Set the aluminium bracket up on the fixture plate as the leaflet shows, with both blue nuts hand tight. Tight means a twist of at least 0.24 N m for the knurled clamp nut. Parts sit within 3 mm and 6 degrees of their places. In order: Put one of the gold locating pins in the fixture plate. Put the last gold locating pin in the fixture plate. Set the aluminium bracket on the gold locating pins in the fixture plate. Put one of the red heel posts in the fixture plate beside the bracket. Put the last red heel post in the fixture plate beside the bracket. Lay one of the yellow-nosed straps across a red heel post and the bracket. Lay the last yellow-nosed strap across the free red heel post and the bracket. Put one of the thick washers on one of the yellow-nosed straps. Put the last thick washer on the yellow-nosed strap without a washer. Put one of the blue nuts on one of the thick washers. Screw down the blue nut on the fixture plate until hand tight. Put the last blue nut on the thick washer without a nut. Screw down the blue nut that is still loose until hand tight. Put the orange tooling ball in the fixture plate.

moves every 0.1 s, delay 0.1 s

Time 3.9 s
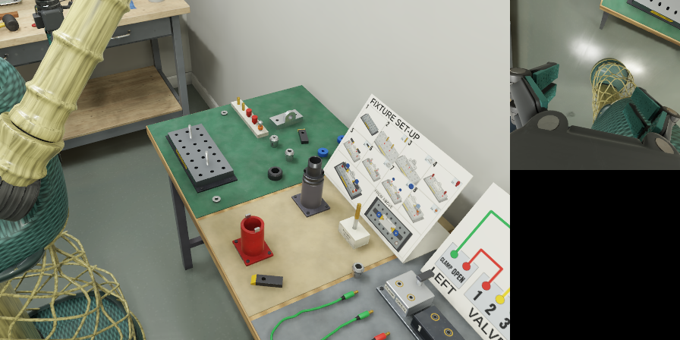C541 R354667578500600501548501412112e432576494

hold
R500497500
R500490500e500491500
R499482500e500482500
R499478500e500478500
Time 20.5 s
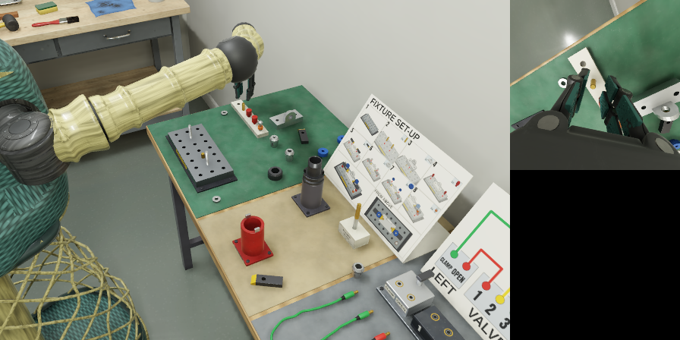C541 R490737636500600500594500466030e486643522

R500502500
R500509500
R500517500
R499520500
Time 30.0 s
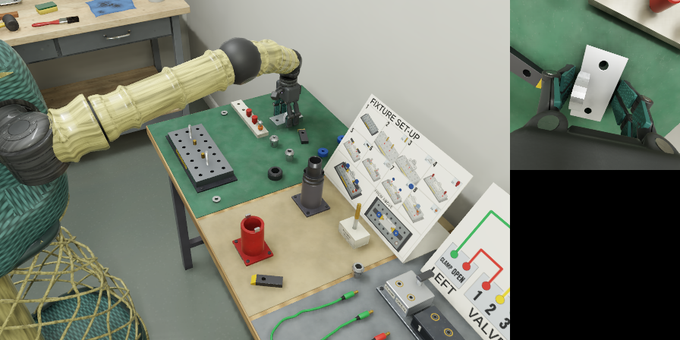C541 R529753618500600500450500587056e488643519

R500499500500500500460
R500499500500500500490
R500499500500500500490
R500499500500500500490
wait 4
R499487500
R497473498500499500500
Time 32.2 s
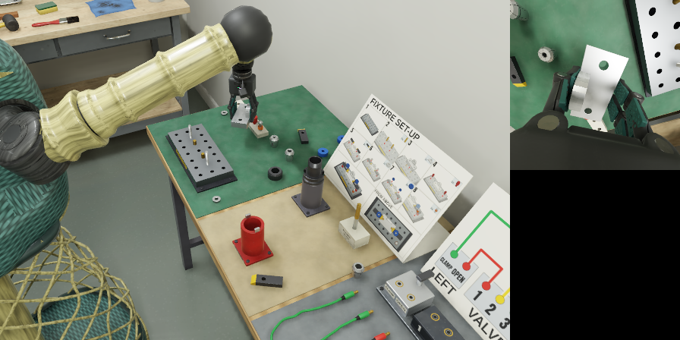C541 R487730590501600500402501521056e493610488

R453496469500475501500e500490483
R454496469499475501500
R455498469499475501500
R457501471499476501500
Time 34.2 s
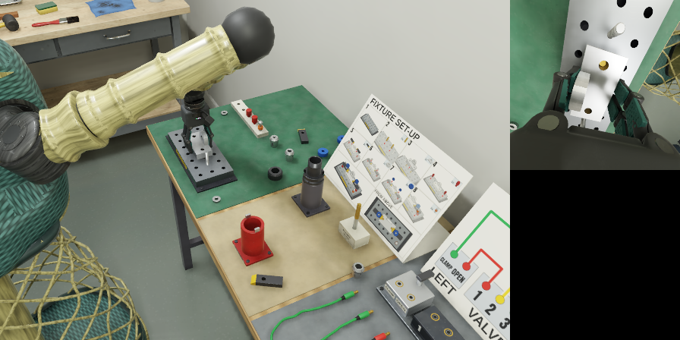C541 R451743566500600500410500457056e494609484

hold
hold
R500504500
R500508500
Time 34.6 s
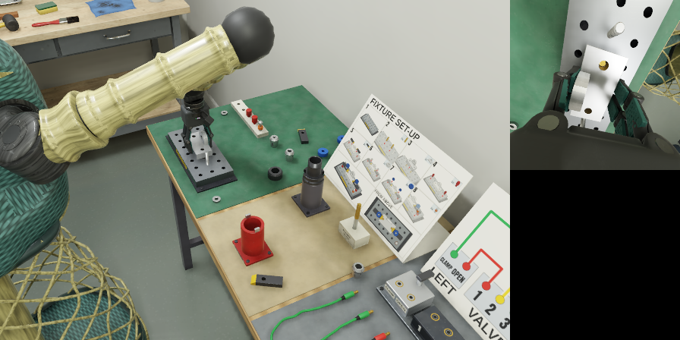C541 R451743566500600500410500457056e494609484

R499507500
R499505500500500500514
hold
hold
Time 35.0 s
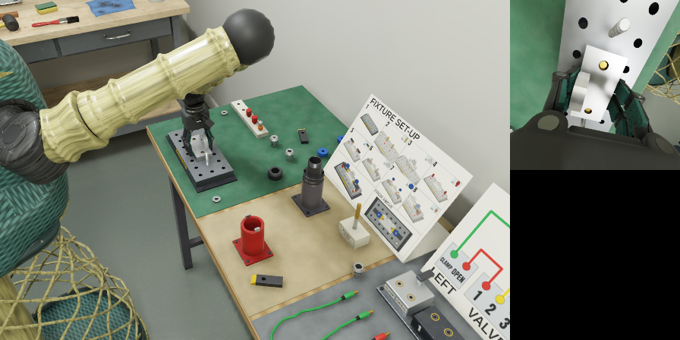C541 R451746566500600500410500457069e495611486

hold
hold
hold
R500487500
R500474500
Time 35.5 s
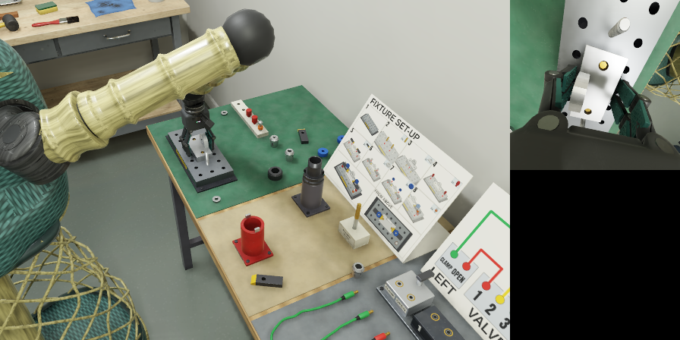C541 R451746566500600500410500457070e494610485

R500461501
R502455504500500500468
R511459515
R520471527
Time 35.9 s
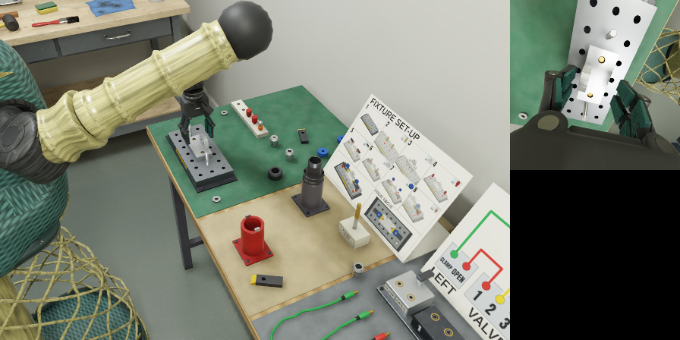C541 R452728567500600500410500457065e493601477

R527489537
R530504541
R531510543
R531512542
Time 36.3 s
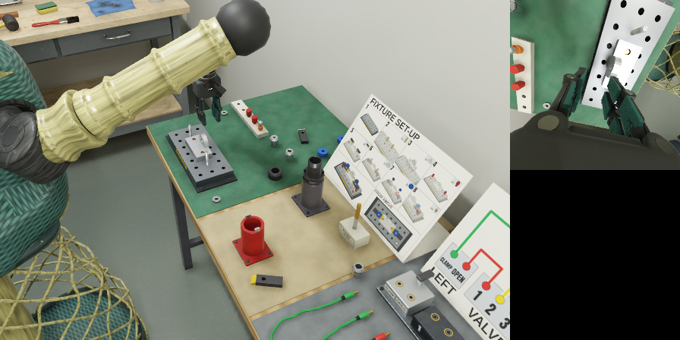C541 R464725583499600500410499457038e492606486

R531513542
R531514542
R531515542
R530514542
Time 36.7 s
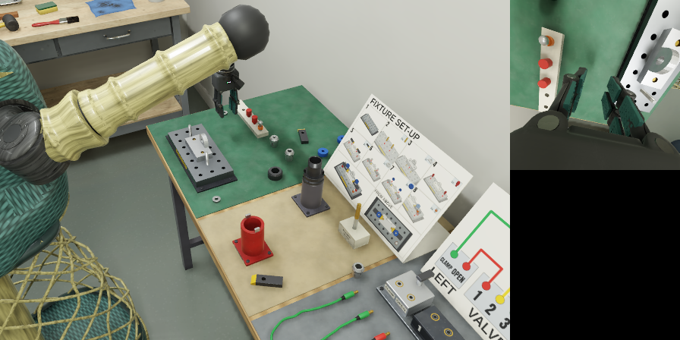C541 R478730601499600499410499457038e492616499

R530513541
R528513538
R523511531
R516508522
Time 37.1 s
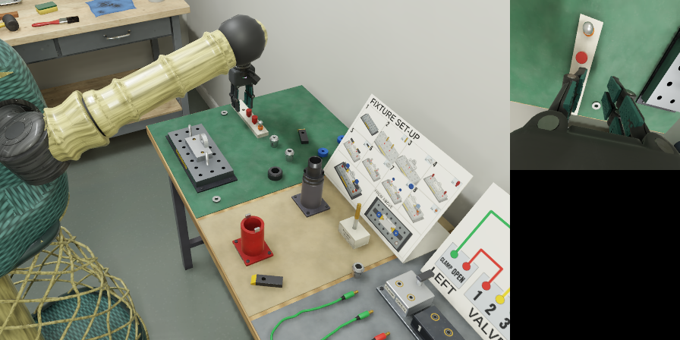C541 R491736618499600499410499457038e489627512

R508504510
R502501503
hold
hold
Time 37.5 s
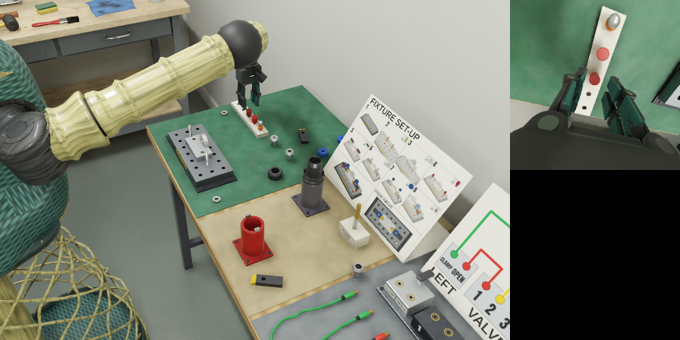C541 R494737622500600500410500457038e488629514

R500507500
R500514500
R500517499
R500516500
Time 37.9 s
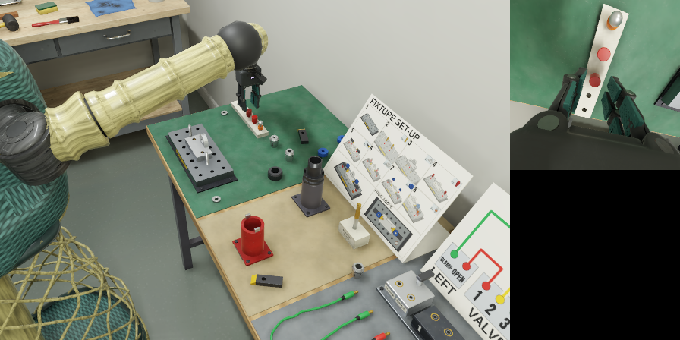C541 R494741622500600500410500457038e489632515

R499514500
R499512500
R500507500
hold
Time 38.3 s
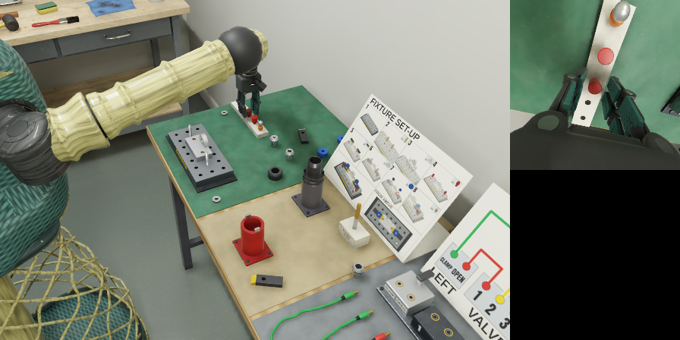C541 R494747622500600500410500457038e489635516

hold
R499499500500500500462
hold
hold
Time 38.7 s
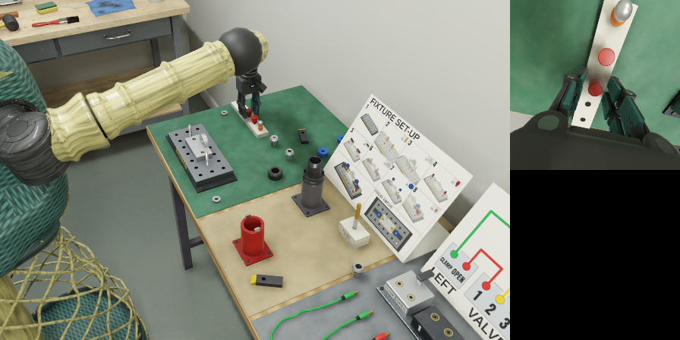C541 R494747622500600500410500457032e489635516

hold
hold
hold
R500492500
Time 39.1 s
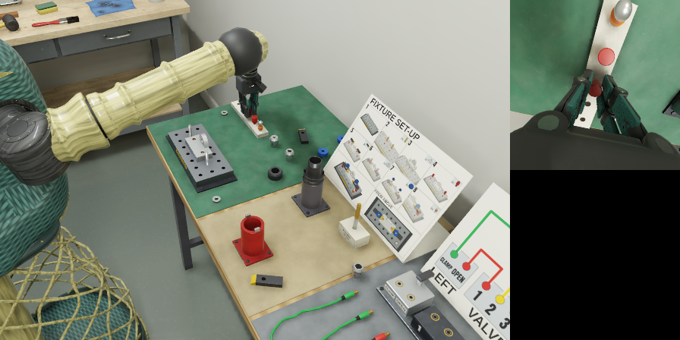C541 R494747622500600500410500457019e489635516

R500484500
R498477499
R492475496
R478477489
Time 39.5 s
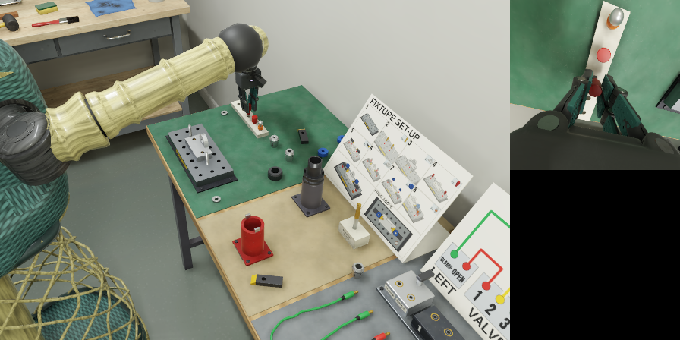C541 R493739621500600500410500457019e489629513

R463483480e499472487
R454489476
R452492475
R452494475
